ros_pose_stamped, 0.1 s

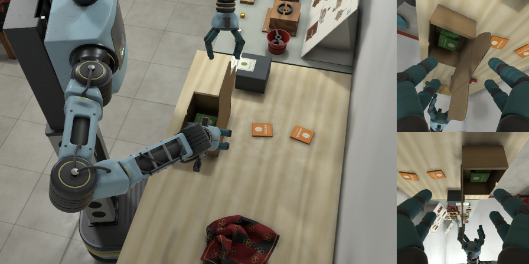R 353 -227 228, 20 61 -76, -95 31 0, 83, tips 18 -49 131, 19 49 131, -19 49 131, -19 -49 131. L 417 82 241, -8 -50 -86, 99 4 -12, 68, tips 18 42 131, 19 -42 131, -19 -42 131, -19 41 131. Base. Camera 316 -1012 1311, 0 59 -80, 100 -5 -4
right_pose: {position: {x: 0.3529, y: -0.2265, z: 0.2278}, orientation: {x: -0.551, y: 0.760, z: 0.200, w: 0.279}}
right_gripper: {position: 0.0827}
right_thumb: {thumb_x: 0.0184, thumb_y: -0.0495, thumb_z: 0.1312}
right_index: {index_x: 0.0186, index_y: 0.0494, index_z: 0.1314}
right_middle: {middle_x: -0.0186, middle_y: 0.0488, middle_z: 0.1311}
right_ring: {ring_x: -0.0186, ring_y: -0.0490, ring_z: 0.1309}
left_pose: {position: {x: 0.4174, y: 0.0816, z: 0.2414}, orientation: {x: 0.657, y: 0.705, z: -0.220, w: 0.148}}
left_gripper: {position: 0.0677}
left_thumb: {thumb_x: 0.0181, thumb_y: 0.0422, thumb_z: 0.1309}
left_index: {index_x: 0.0186, index_y: -0.0418, index_z: 0.1315}
left_middle: {middle_x: -0.0186, middle_y: -0.0419, middle_z: 0.1313}
left_ring: {ring_x: -0.0186, ring_y: 0.0414, ring_z: 0.1313}
base: {forward: 0.0000, left: 0.0000, turn_left: 0.000}

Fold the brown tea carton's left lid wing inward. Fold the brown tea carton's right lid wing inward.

right_pose: {position: {x: 0.3529, y: -0.2267, z: 0.2281}, orientation: {x: -0.551, y: 0.760, z: 0.200, w: 0.280}}
right_gripper: {position: 0.0825}
right_middle: {middle_x: -0.0186, middle_y: 0.0490, middle_z: 0.1311}
right_ring: {ring_x: -0.0186, ring_y: -0.0492, ring_z: 0.1309}
left_pose: {position: {x: 0.4384, y: 0.0900, z: 0.2373}, orientation: {x: 0.717, y: 0.627, z: -0.249, w: 0.175}}
left_gripper: {position: 0.0682}
left_thumb: {thumb_x: 0.0181, thumb_y: 0.0431, thumb_z: 0.1309}
left_index: {index_x: 0.0186, index_y: -0.0421, index_z: 0.1314}
left_middle: {middle_x: -0.0186, middle_y: -0.0419, middle_z: 0.1314}
left_ring: {ring_x: -0.0186, ring_y: 0.0412, ring_z: 0.1311}
base: {forward: 0.0000, left: -0.0002, turn_left: 0.000}
